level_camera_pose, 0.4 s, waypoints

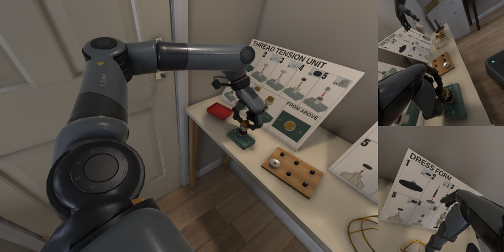R 513 244 155, 0 100 0, 98 0 22, 96, tips 17 -13 122, 29 106 123, 6 107 125, -18 107 121. L 202 393 439, -2 100 -1, -77 0 63, 10, tips 17 -27 107, 25 -64 108, 6 -44 74, -13 -40 65. Camera 471, 0 67 74, 100 0 0
R628561289500600500598500522096t500500500i500500500m500500500r500500500 L550598360498600499423500563010t500500500i500500500m500500500r500500500

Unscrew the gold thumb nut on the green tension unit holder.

L550598360499600498400499496000t501493498i500507497m500500496r500500496
